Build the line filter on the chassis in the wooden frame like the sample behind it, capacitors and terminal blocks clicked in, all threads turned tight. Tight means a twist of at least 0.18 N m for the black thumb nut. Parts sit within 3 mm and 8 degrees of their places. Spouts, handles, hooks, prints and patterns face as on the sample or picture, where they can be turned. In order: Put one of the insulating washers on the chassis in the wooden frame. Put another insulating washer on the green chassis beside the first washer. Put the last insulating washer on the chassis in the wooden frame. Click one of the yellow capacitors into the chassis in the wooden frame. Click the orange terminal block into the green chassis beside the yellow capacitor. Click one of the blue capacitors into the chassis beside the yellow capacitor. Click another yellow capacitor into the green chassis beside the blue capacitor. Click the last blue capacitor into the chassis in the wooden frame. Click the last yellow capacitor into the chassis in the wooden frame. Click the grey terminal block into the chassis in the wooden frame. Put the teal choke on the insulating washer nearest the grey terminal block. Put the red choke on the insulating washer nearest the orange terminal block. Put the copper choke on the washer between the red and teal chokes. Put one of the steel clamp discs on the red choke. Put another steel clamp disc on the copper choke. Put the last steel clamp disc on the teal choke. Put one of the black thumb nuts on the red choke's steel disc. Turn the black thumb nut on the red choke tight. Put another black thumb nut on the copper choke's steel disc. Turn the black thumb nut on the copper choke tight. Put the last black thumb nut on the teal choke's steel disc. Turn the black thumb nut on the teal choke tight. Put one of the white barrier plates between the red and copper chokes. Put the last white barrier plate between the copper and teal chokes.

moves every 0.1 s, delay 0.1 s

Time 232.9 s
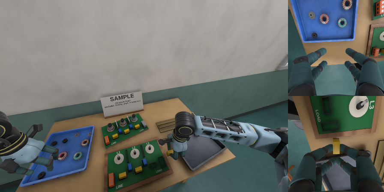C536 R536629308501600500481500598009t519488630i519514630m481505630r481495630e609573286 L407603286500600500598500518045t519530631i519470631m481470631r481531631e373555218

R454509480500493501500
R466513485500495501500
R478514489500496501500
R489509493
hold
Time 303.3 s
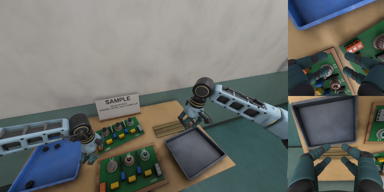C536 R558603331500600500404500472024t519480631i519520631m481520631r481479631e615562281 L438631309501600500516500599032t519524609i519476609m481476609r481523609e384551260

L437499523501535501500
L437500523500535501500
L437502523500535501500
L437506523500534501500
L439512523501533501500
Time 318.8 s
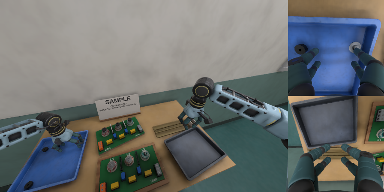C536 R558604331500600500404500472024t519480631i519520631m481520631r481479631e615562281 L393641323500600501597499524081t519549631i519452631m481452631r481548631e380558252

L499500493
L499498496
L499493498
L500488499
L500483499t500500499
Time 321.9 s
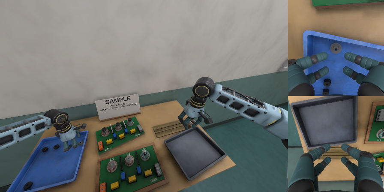C536 R558603331500600500404500472024t519480631i519520631m481520631r481479631e615562281 L399641327500600500541500409031t519524609i519477609m481477609r481523609e382558257

L500516499
L499514499501500500500
L500510498
L500507499
L500504499
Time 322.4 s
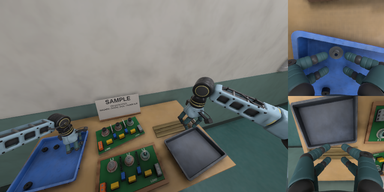C536 R558603331500600500404500472024t519480631i519520631m481520631r481479631e615562281 L399648327500600500541500409031t519524609i519477609m481477609r481523609e383561258

L500502499
hold
Lt500494500i500506500m500505500r500494500
Lt500496500i500503500m500502500r500498500
Lt500498499i500504499m500504499r500496499
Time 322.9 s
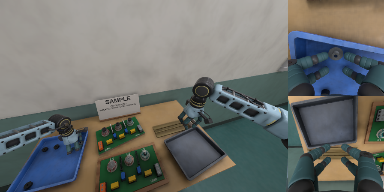C536 R558603331500600500404500472024t519480631i519520631m481520631r481479631e615562281 L399649327500600500541500409026t519521609i519479609m481479609r481521609e383562259

Lt500497498i500506497m500507497r500494497
Lt500496498i500507497m500508497r500493497
hold
Lt500496499i500505498r500496499
L500500499i500506498
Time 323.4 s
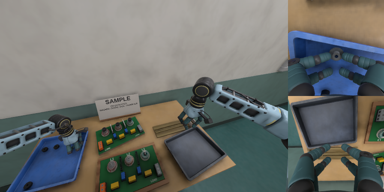C536 R558603331500600500404500472024t519480631i519520631m481520631r481479631e615562281 L399649327500600500541500409019t519518608i519483608m481487606r481513606e383562258

Lm500502500r500498500
Lt500496499i500507497
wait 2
L500496499
L500490499
L500479499t500495497i500508496m500501500r500498500
L501469499e497486497
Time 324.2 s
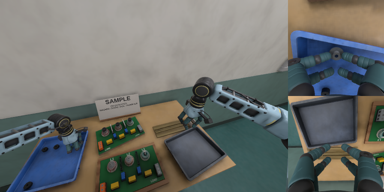C536 R558603331500600500404500472024t519480631i519520631m481520631r481479631e615562281 L399647327500600500541500409019t519518609i519483609m481489606r481511606e383561258

L506463498
L513463497
L525470494
L537479492
L550488490
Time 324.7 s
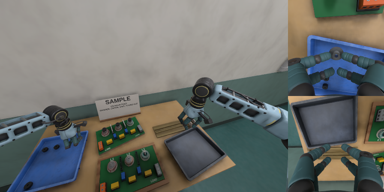C536 R558604331500600500404500472024t519480631i519520631m481520631r481479631e615562281 L405633326500600501541501409019t519518609i519483609m481490606r481510606e381556256

L557494489
L560498488e513496520
L561500488e516496523
L561500488e518496524
L561500487
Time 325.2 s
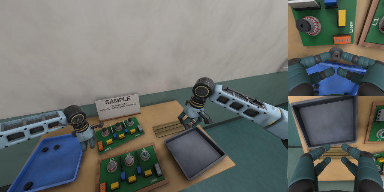C536 R558604331500600500404500472024t519480631i519520631m481520631r481479631e615562281 L430631321499600500541501409019t519518609i519483609m481490606r481510606e385553261

L561499487
L561499487
L561499488
L561500488
L561500488
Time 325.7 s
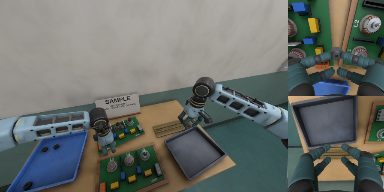C536 R558603331500600500404500472024t519480631i519520631m481520631r481479631e615562281 L457630316499600500541501409019t519518609i519483609m481490606r481510606e396552273

L561500487
L560499487e541501524
L559500487e544502522
L556503488e545504519
L550507490e542507515
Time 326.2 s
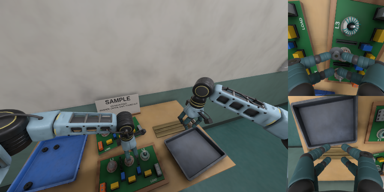C536 R558604331500600500404500472024t519480631i519520631m481520631r481479631e614562281 L484631311499600500541500409019t519518609i519483609m481490606r481510606e413553285

L537508492
L524508494
L512506497
hold
hold
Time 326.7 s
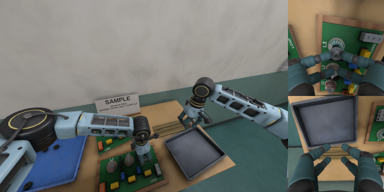C536 R558604331500600500404500472024t519480631i519520631m481520631r481479631e614562281 L497634308500600500541500409019t519518609i519483609m481490606r481510606e427556289

hold
hold
hold
L498499498
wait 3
L499500499
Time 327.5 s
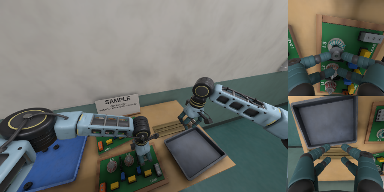C536 R558604331500600500404500472024t519480631i519520631m481520631r481479631e614562281 L497634308500600500541500409019t519518609i519483609m481490606r481510606e427556289

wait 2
L499502499
L499505499
L499509499
L499512499
L499512499
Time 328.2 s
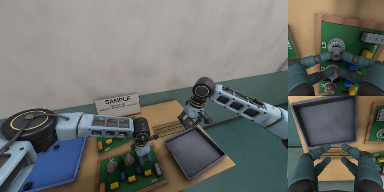C536 R558604331500600500404500472024t519480631i519520631m481520631r481479631e614562281 L497637308500600500541500409019t519518609i519483609m481490606r481510606e427557289

L499511499
L499508499t500495498i500509494
L499506499
hold
hold
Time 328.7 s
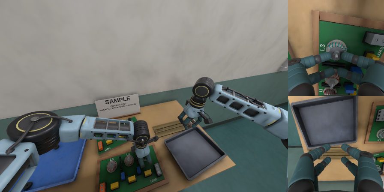C536 R558604331500600500404500472024t519480631i519520631m481520631r481479631e614562281 L497641308500600500541500409019t519518609i519483609m481490606r481510606e428559289

Lt500496498i500507496
Lt500499500i500502499
Lt500501500i500499500m500499500r500501500
Lt500504500i500496500m500497500r500503500
Lt500506500i500494500m500495500r500505500
Li500495500
Lr500503500
Li500497501
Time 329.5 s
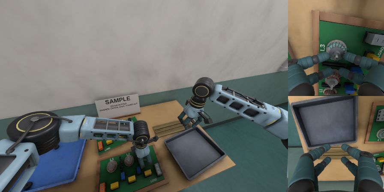C536 R558604331500600500404500472024t519480631i519520631m481520631r481479631e614562281 L497641308500600500541500409028t519523608i519479608m481485606r481514606e427560289

Li500495501m500494501r500507501
Lm500493502r500508502
Li500495502m500493503r500507503
Li500500501
L500499498
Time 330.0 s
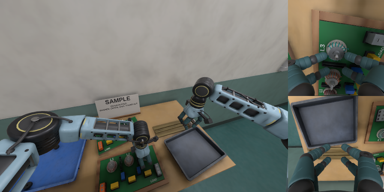C536 R558604331500600500404500472024t519480631i519520631m481520631r481479631e614562281 L497641308500600500541500409033t519524609i519475609m481478608r481522608e428560289

L500495498r500502501
L500489499
L499481499r500501500
L498475499500499500500m500498500r500501500
L494476500500497500500
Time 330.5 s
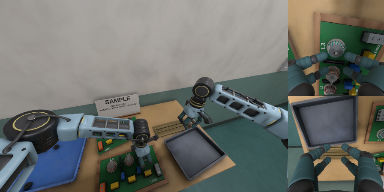C536 R558604331500600500404500472024t519480631i519520631m481520631r481479631e614562281 L497637308500600500541500409032t519524609i519476609m481477609r481523609e427558289

L487482500500494500500
L474489502500487500500
L460495502500481500500
L448499503500475500500
L442500504500472500500
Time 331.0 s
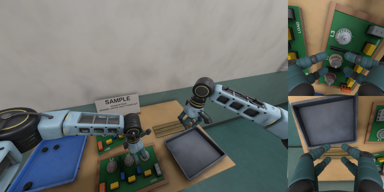C536 R558604331499600500404500472024t519480631i519520631m481520631r481479631e614562281 L487631309500600501556500417032t519524609i519476609m481475609r481524609e419554287

L439500505499470500500
L437500505499470500500
L437500504500470501500e459495470
L437500504500469501500
L437499504500469501500
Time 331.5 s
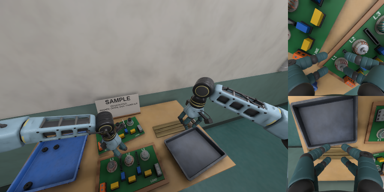C536 R558603331500600500404500472024t519480631i519520631m481520631r481479631e615562281 L460631311501600500587500451032t519524609i519476609m481475609r481524609e399553275

L437499504500469501500
L437500505500470501500
L438500505500470501500
L438500505500470500500
L438500504500469500500e484500473
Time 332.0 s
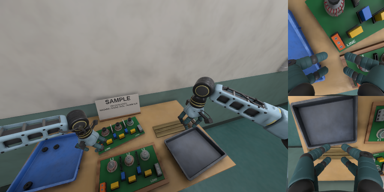C536 R558603331500600500404500472024t519480631i519520631m481520631r481479631e615562281 L433631314500600500600500496032t519524609i519476609m481475609r481524609e385553260

L438500504500469501500
L438499505500470501500
L438499505500470501500
L438499505500470501500
L438500505500470501500
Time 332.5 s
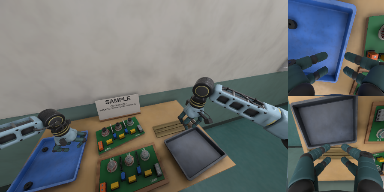C536 R558604331500600500404500472024t519480631i519520631m481520631r481479631e615562281 L405631317501600500591499542032t519524609i519476609m481475609r481524609e378554249

L439501505500470501500
L442506504500471501500
L449512504500475501500
L462517503500481501500
L475517502500488501500
